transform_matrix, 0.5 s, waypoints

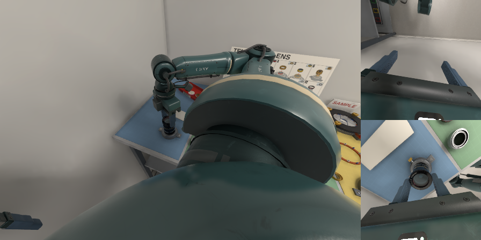R 294 -327 945, 0 0 -100, -93 38 0, 53. L 347 153 958, 1 1 -100, 0 100 1, 110. Base. Head -58 47. Camera 72 -67 1304, 36 -58 -73, -85 -53 0
right matrix: -0.376 -0.927 0.001 0.294 -0.927 0.376 0.000 -0.327 0.000 -0.001 -1.000 0.945; gripper: 0.053
left matrix: -1.000 0.001 0.006 0.347 0.001 1.000 0.010 0.153 -0.006 0.010 -1.000 0.958; gripper: 0.110
base: 0.000 0.000 0.000
head: -1.008 0.821

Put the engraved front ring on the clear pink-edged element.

right matrix: 0.255 -0.967 0.001 0.294 -0.967 -0.255 0.000 -0.327 0.000 -0.001 -1.000 0.944; gripper: 0.068
left matrix: -1.000 0.000 0.000 0.347 0.000 1.000 0.000 0.152 0.000 0.000 -1.000 0.958
